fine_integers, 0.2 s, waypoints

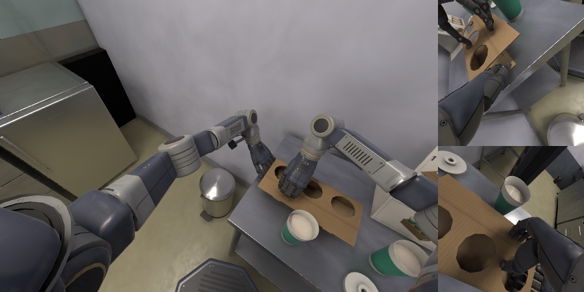R 447 -187 85, 15 -7 -99, -90 41 -16, 58, tips 15 11 125, 21 85 125, 4 83 125, -13 84 122, -27 85 109. L 558 -40 2, 10 11 -99, 50 86 15, 31, tips 55 -104 74, 27 -144 96, 5 -157 98, -18 -144 98, -41 -124 83. Base. Camera 106 18 650, 63 14 -77, 21 -98 0
44691,-18672,8512,-16518,25563,-2093,5776,1512,1095,12451,2103,8456,12517,410,8285,12510,-1254,8372,12185,-2719,8546,10926,55794,-4041,187,7996,29569,2108,3120,5546,-10384,7405,2666,-14355,9639,474,-15654,9796,-1776,-14368,9829,-4118,-12420,8342,0,0,0

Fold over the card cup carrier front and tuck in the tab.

45062,-18856,7751,-16588,25924,-1373,5764,1523,1087,12452,2040,8357,12548,410,8329,12524,-1257,8355,12184,-2718,8550,10924,55631,-3624,-1240,8236,29190,4110,1620,5564,-10376,7408,2659,-14321,9633,1075,-12437,12420,-1774,-14490,9765,-4228,-12225,8502,-1,1,0
